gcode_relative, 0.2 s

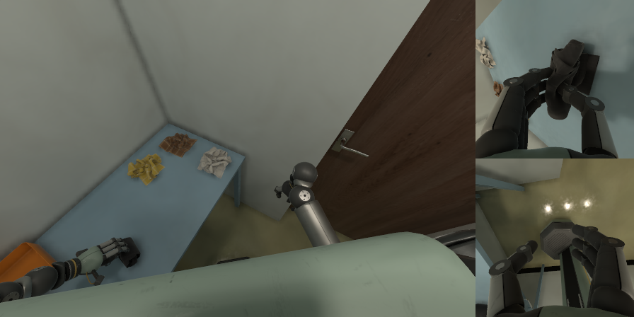R 381 -269 936, 2 0 -100, -65 -76 -1, 57, tips 0 -38 145, 23 36 147, 0 36 147, -23 36 147. L 303 441 868, 39 -47 -79, -51 61 -61, 8, tips 0 11 143, 23 -12 146, 0 -15 147, -23 -11 145. Base. Head -9 54. Camera 124 -9 1658, 58 -9 -81, -15 -99 0

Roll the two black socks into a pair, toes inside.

T1 G91 G1 X0.0 Y0.0 Z0.0 A0.0 B0.0 C0.0 S57.1
T2 G91 G1 X-9.5 Y10.0 Z-5.4 A-5.1 B-4.4 C1.3 S0.0
